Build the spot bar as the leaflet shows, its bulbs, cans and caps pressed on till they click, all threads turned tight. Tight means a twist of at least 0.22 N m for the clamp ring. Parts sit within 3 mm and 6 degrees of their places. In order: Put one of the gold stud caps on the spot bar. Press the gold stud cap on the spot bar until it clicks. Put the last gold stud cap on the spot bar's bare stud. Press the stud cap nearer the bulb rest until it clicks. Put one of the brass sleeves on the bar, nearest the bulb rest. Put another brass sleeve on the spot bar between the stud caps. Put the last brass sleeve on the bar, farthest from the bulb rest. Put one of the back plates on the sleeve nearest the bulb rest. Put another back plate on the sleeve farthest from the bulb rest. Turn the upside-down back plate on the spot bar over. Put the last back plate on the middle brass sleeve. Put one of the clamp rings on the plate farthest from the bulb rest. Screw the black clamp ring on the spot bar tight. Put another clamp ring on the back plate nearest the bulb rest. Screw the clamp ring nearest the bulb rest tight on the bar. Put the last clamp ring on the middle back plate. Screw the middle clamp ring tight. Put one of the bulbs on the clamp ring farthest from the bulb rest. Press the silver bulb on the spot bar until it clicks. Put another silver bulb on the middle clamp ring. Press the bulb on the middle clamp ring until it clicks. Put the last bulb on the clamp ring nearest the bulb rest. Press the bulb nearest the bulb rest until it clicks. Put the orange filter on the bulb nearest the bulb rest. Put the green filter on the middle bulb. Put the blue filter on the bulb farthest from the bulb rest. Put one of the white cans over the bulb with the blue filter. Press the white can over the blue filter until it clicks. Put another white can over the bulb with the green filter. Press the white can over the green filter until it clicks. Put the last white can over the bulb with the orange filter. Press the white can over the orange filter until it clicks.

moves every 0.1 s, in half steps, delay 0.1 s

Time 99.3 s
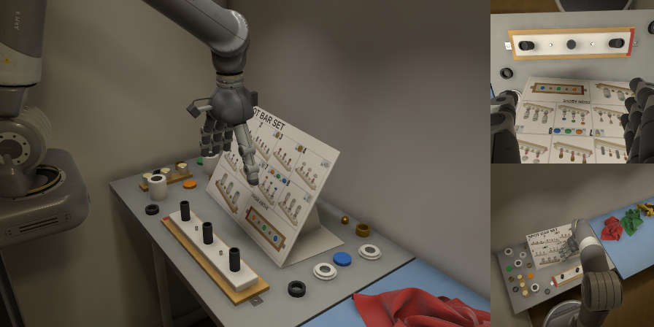C526 R488609471500600500451500587152t500408676i530590678m500590678r470590678e405489454

hold
Ri500503499r500503499
Ri500513494r500513494
Ri500520490r500520490
Ri500528483r500528483
Ri500522485r500522485
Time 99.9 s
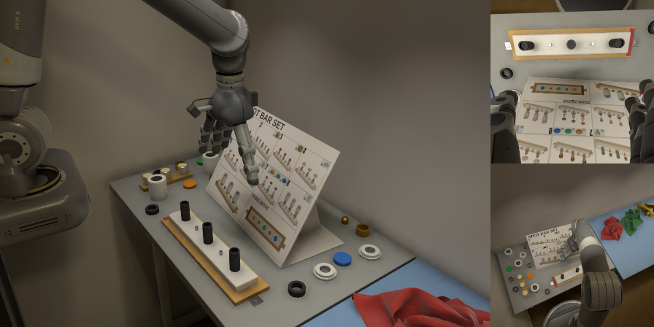C526 R488609470500600500451500587152t500408676i530605671m500590678r470605671e405489454

Ri500512491r500512491
Ri500506495r500506495
Ri500503497r500503497
hold
R500496500i500503498r500503498
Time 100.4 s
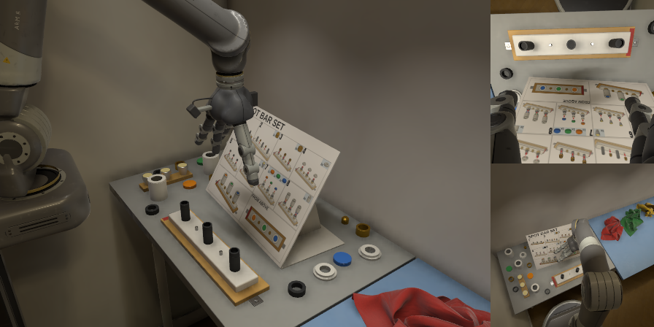C526 R488609470500600500451500587152t500407676i530622659m500590678r470622659e405489454

R500484500i500504496r500504496e500484500
R500470500i500503497r500503497e502468499
R500458500e500460500
R500450500e496458499
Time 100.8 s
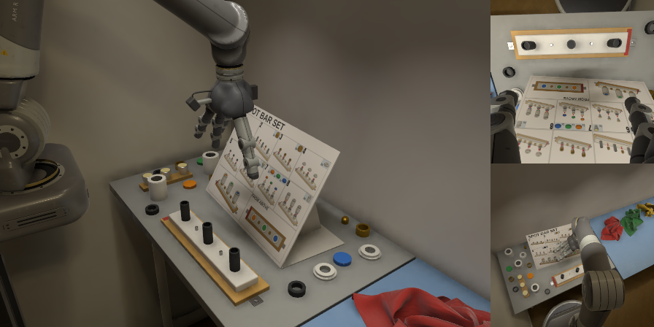C526 R488604470500600500451500587152t500407676i530625657m500590678r470625657e405485453

R500450500e496458499
R500458500e500460500
R500464500e502460499
R500460500e500460500
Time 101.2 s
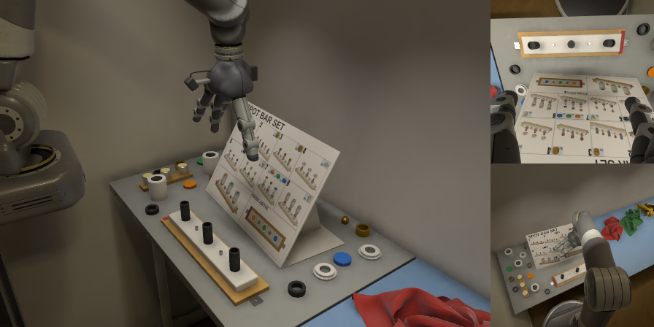C526 R488593471500600500451500587152t500407676i530625656m500590678r470625656e404476453

R500460500e501460502
R500460500e500460500
R500462500e500460500
R500462500e500460500
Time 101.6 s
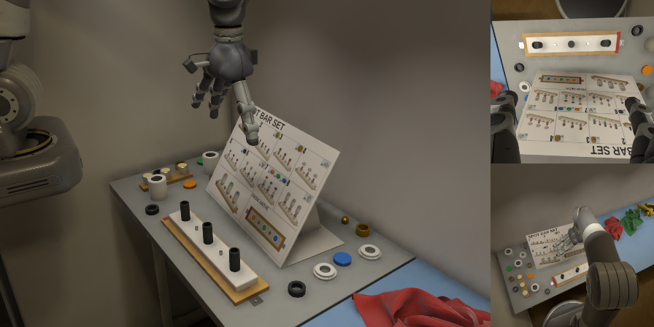C526 R488584471500600500451500587152t500407676i530625656m500590678r470625656e404467453

R500468500e504462501
R499482498e507470502
R500494500
hold
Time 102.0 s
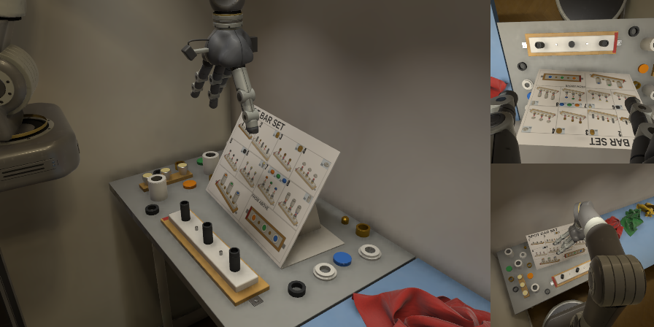C526 R488579470500600500451500587152t500407676i530625656m500590678r470625656e405459454

hold
hold
hold
R505488503500498500500t500507500m500493500
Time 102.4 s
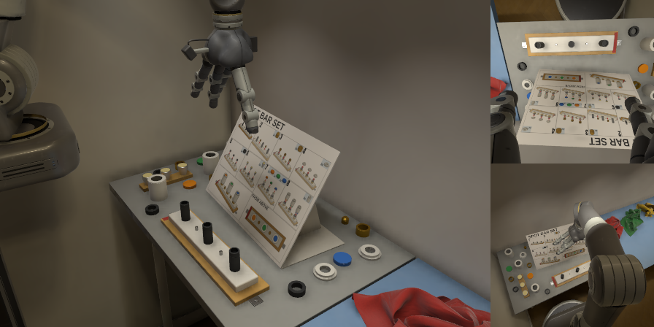C526 R488579471500600500451500587152t500407676i530625656m500590678r470625656e405459454

R512476507500494500500t500512500m500488500
R528462517500488500500t500511500m500489500
R545452526498480501500t500509499m500490499
R566460539499470502500t500507499m500489499
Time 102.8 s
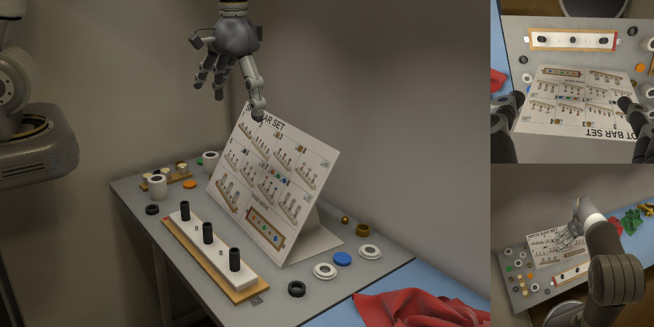C526 R493572473500600500445500584136t500419676i530625656m500578679r470625656e406459454

R580478552499464502500t500507500m500489500
R590492557499464502500t500507500m500495500
R594498558498462501500t500507500m500496500
R593500556500462500500t500502501i500499501m500494501r500499501
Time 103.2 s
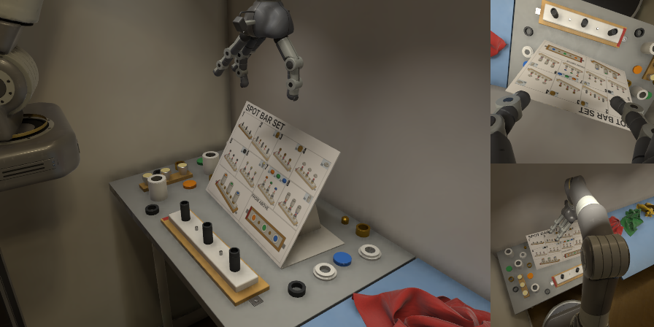C526 R511568484498600498425500566117t500427676i530625656m500567678r470625656e420465459

R589502555500464500500t500512502i500495505m500472500r500495505
R577502549499466498500t500502499i500500501m500501500r500500501
R561500538499470498500t500502499m500507499
R541498526499480498500m500514499
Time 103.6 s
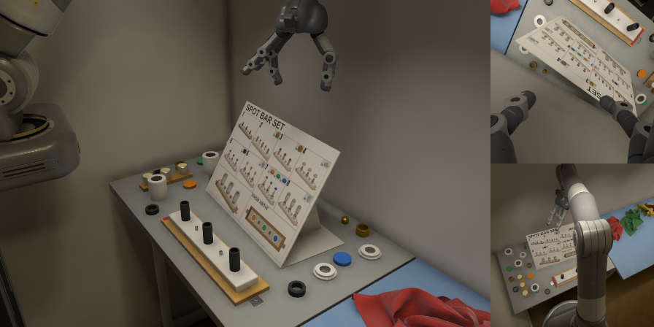C526 R529568495498600497410499543099t500433677i530624658m500556679r470624658e438476465

R525500516499488498500
R512500507
hold
hold
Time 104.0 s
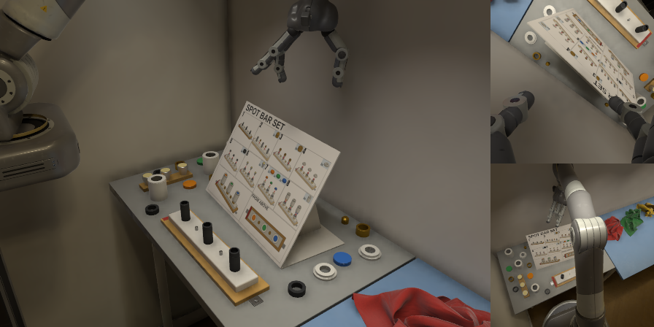C526 R534568499498600496407500536110t500432676i530623658m500565678r470623658e444482467

hold
hold
R506508492502506501500t500511500m500491500
R516520483505514503500t500514500m500488500
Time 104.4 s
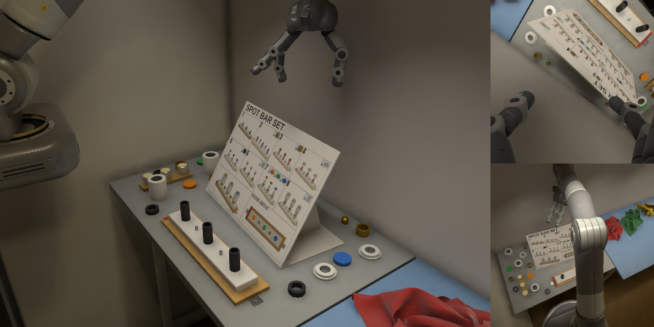C526 R534568498498600497407500536110t500432676i530623658m500565678r470623658e444482467

R529536471507524504500m500488500
R540548459509532504500m500488500
R551564448514542504500m500488500
R558576442518550505500t500503500m500488500
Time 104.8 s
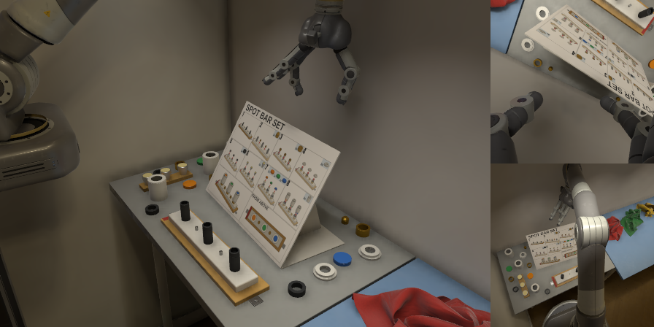C526 R541577491495600503417494555082t500445676i530623658m500550678r470623658e450487465

R561586438521550507500t500506499m500488500
R560588443522548504500t500511500m500488500
R558592448521542500500t500511500m500488500
R551596454520530498500t500512500m500488500
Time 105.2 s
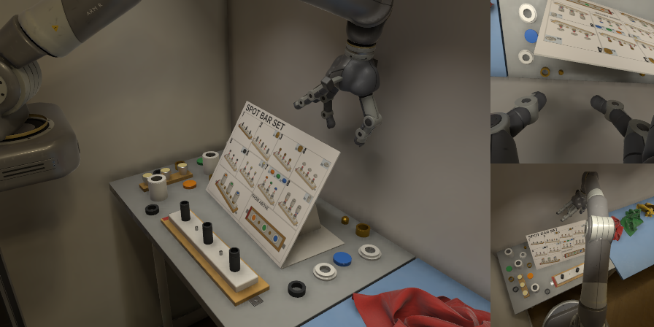C526 R555596478495598520443481580061t500452676i530623658m500536678r470623658e462500455

R544602466518510497500t500512500m500495500
R539606476512494492500t500512500m500495500
R527606492509480489500t500512500
R516602506506470486500t500508498i500500499m500485496r500500499
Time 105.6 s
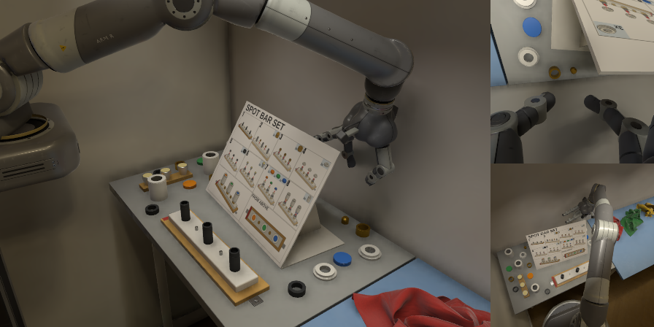C526 R564619472498595531446473580039t500465676i530623658m500527678r470623658e471518446

R504590520502470485500t500503500i500501499m500499500r500501499
R494580531496474485500t500507498m500492497e507522517
R483568542489476482500t500502501m500506502e501496531
R477560548484478482500i500504496r500504496e493480542
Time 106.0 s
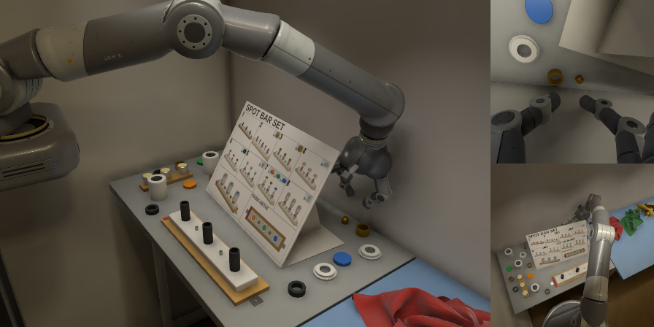C526 R564638476501595530428479566024t500472675i530622660m500520676r470622660e475529446

R478548548484478482500m500506502
R483538540487478483500
R490524530490482486500i500504496r500504496
R495514518493488490500i500503497r500503497
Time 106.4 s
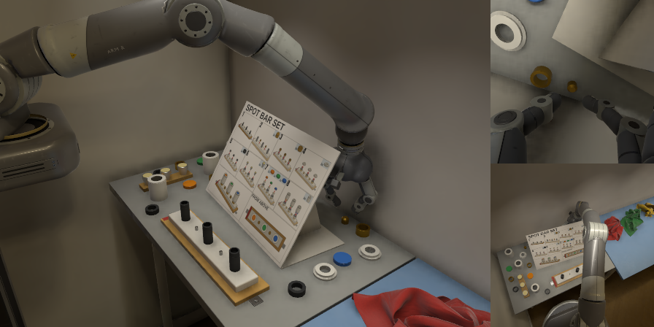C526 R560649486509597521416496554030t500472676i530621660m500525678r470621660e474526454

R498506509
hold
R500500500i500503497r500503497
hold
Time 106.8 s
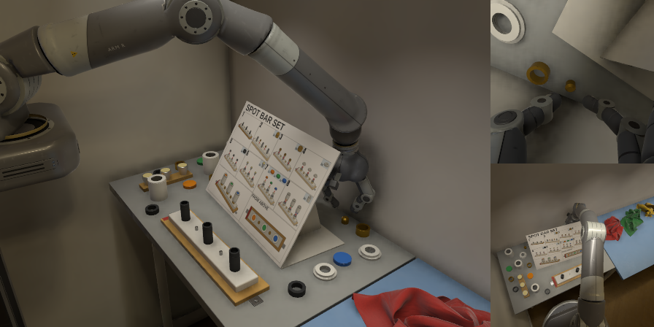C526 R560650487511598519414500551030t500472676i530620661m500525678r470620661e473525457

hold
R500504500i500503497r500503497
R502510501
R502512501i500503497r500503497
R502510501i500503497r500503497
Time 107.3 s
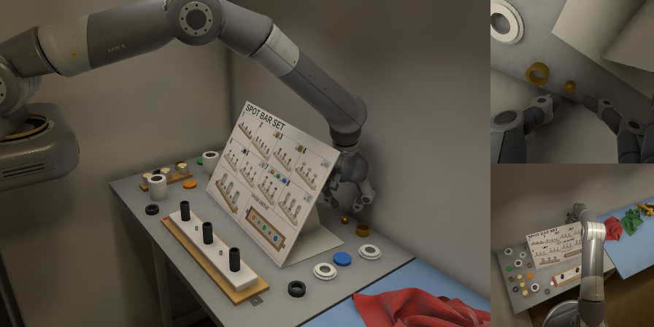C526 R560651488511598519414500551030t500472676i530619662m500525678r470619662e474526457

R502510501i500503497r500503497
R502510501i500503497r500503497
R502512501
R502510501i500505496r500505496
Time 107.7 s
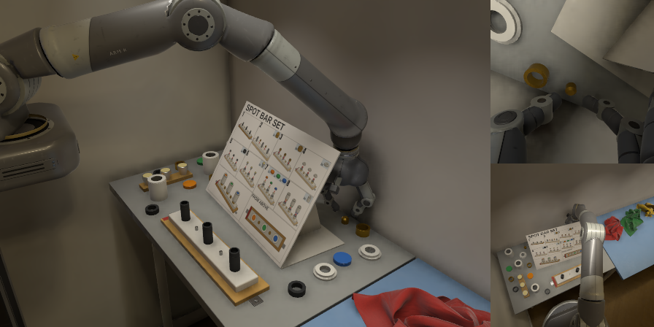C526 R561653488511598519414500551030t500472676i530616664m500525678r470616664e474529457

R502510501i500506495r500506495
R502510499
R502512499i500505496r500505496
R500510500i500505496r500505496
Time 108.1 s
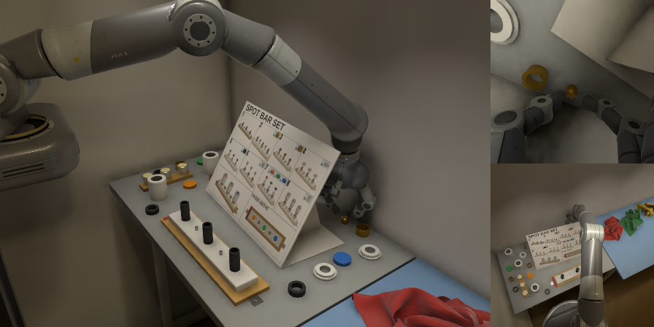C526 R561656488511598519414500551030t500472676i530618663m500525678r470619662e475531457

R500510500i500505496r500505496
R500510500i500503497r500503497
R500512500
R500512500
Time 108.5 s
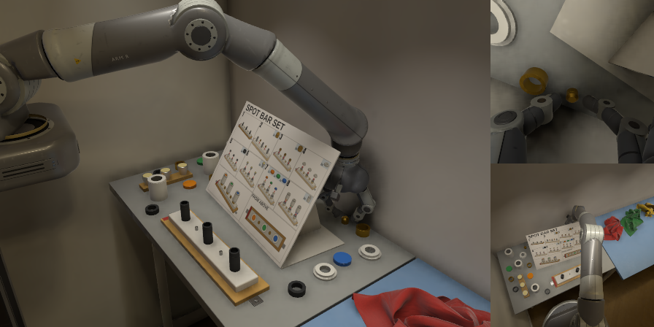C526 R561658488511598519414500551030t500472676i530623659m500525678r470623659e475533457

R500510500
R500510500
R500510500
R500500500
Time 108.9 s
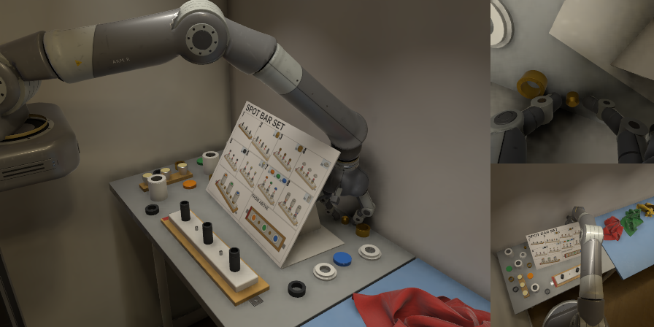C526 R562660488512597519414500551029t500473676i530624657m500525678r470624657e476535457

Rt500499500
hold
R498500501
hold
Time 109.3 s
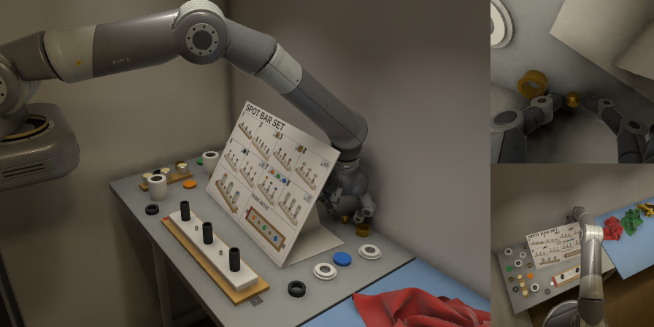C526 R562660488512598519414500551030t500473676i530624657m500525678r470624657e476535457

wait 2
Rt500504500m500496500
Rt500511500m500489500
Rt500503499i500499501m500496499r500499501
Rt500506498i500493506m500491497r500493506
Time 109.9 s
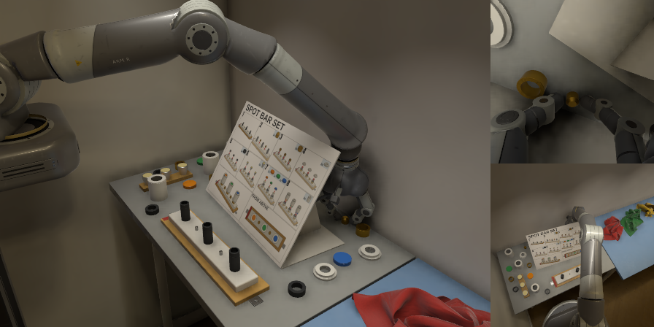C526 R562660488511597519414500551019t500477676i530624657m500520678r470624657e476535457

Rt500506498m500491497
Ri500492506r500492506
Ri500492506m500493498r500492506
Ri500492506r500492506
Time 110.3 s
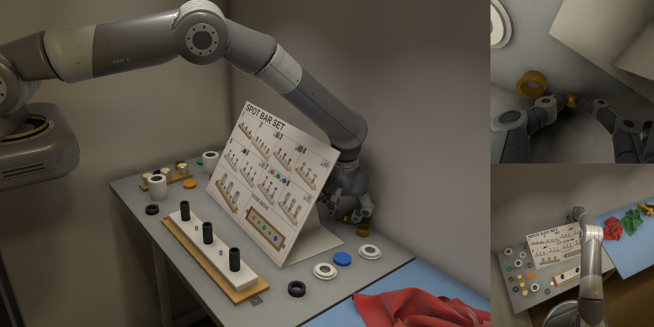C526 R561660488511598519414500551015t500479675i530616664m500517677r470616664e476535457

Ri500492505m500492497r500492505
Rt500506498i500492505r500492505
Ri500492505r500492505
Ri500492505r500492505
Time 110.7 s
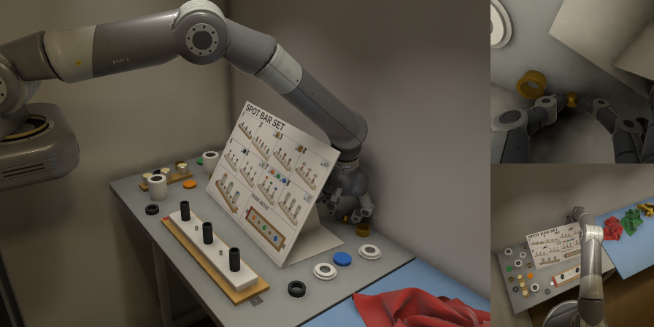C526 R561660488511598519414500551015t500479675i530607670m500517677r470607670e476535457

R498492501i500492504m500491497r500492504
R498484499501502502500
R496478493499506504500
R492478488500512506500i500496502r500496502
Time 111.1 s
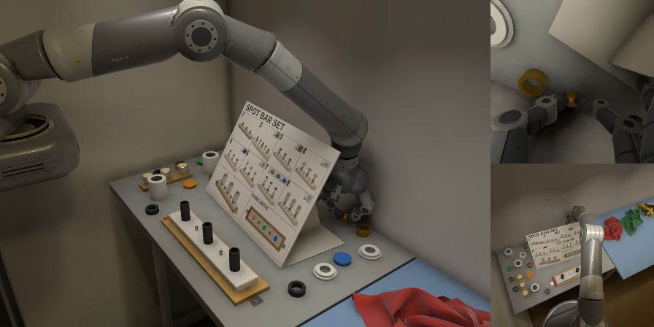C526 R561658488511598519415499552015t500479675i530598675m500517677r470598675e475533457

R491474482500520508500
R494474473500526513500
R505474461503530518500
R515476450504534522500
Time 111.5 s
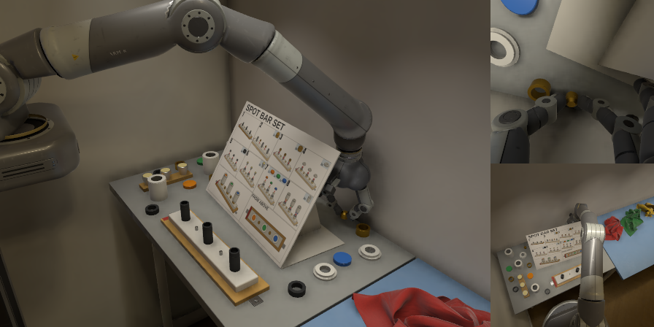C526 R560653483506598518425492566015t500479675i530595676m500517677r470595676e474529457

R520480438506538521500
R518482432505542517500
R508478419502548514500
R495474410501554512500
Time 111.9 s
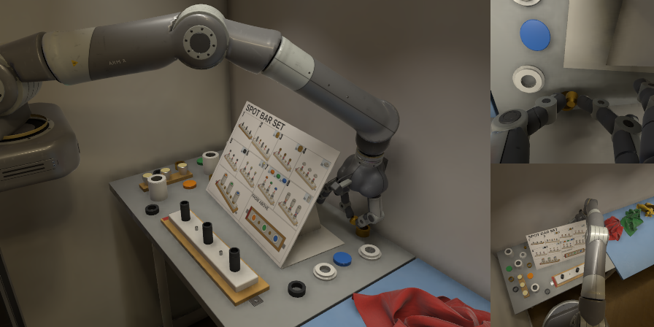C526 R563648469498598521451480585014t500479675i530595677m500517677r470594677e476536451

R479470398499560511500
R467470393496564509500
R455470394495568510500
R444472400495568510500e471424486
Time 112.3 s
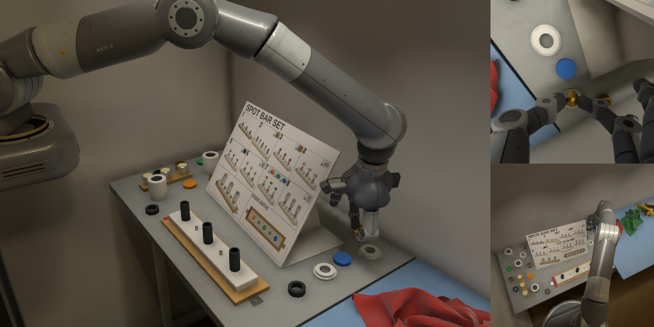C526 R558642446501598521498479598014t500479675i530595677m500517677r470594677e474525442

R431474407498564507500
R424474416500558506500
R413472423502552506500
R409472437501542502500
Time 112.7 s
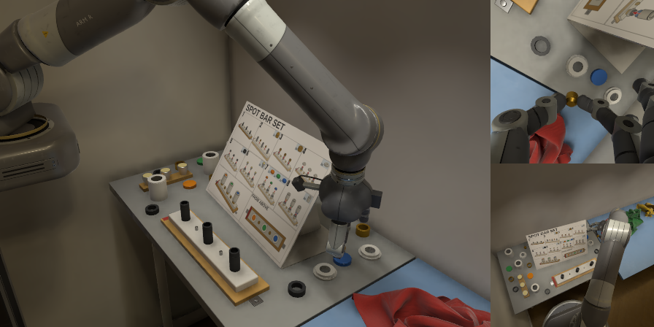C526 R542636426505598519544481587014t500479675i530595677m500517677r470594677e466508437

R406474456500530500500
R407478479499516498500
R406486504496502499500
R403494526489492499500e455446530
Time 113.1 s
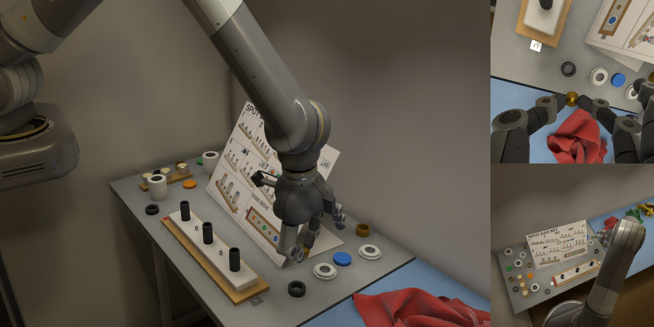C526 R521630418511598517561480577014t500479675i530595677m500517677r470594677e454491433

R404500549485486500500
R402506564483482499500
R404514572480480497500
R409522574480478495500
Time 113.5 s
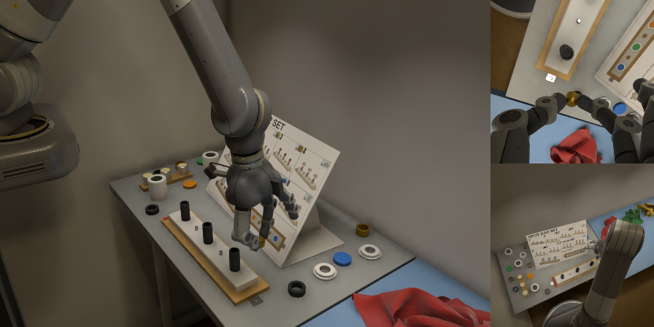C526 R499631429512599507552488585014t500479675i530595677m500517677r470594677e444479441

R421534571482478495500
R430544562484478494500
R451550546487480491500
R470548532491482492500
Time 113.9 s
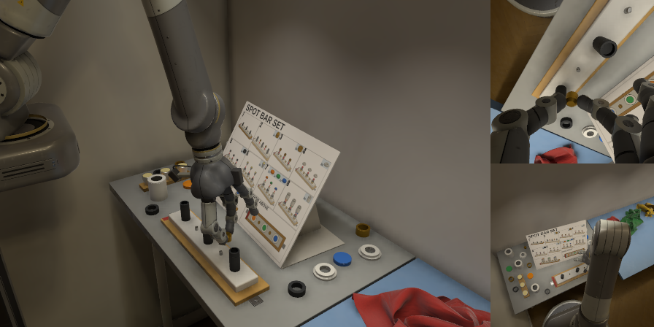C526 R483639444516599496536498593014t500479675i530595677m500517677r470594677e441477452

R483538520494486495500
R491526511497490497500
R496514507
hold
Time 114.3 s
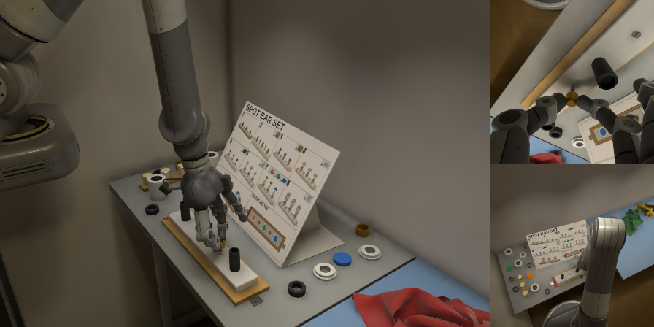C526 R479647448521598494527500596014t500479675i530595677m500517677r470594677e447482453

hold
hold
R500500500499500498500
R501502502492500500500e501504533
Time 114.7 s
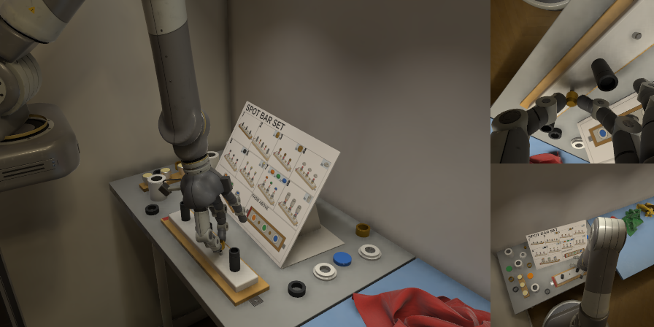C526 R479647448521598494527500596014t500479675i530595677m500517677r470594677e447482452

R499504504484500503500
R500506506484500501500
R499508504
R499510498
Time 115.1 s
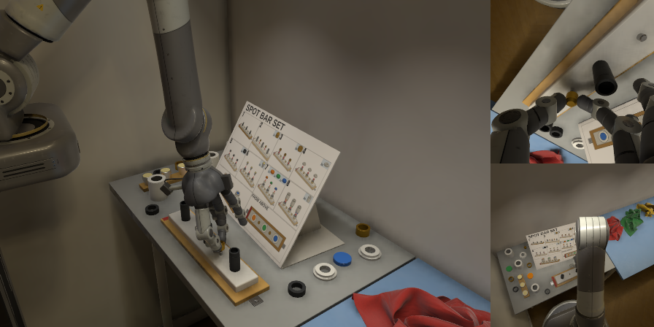C526 R479648449520597485527509596014t500479675i530595677m500517677r470594677e447484464

R499508498
R499506502
R499506502
R499506498
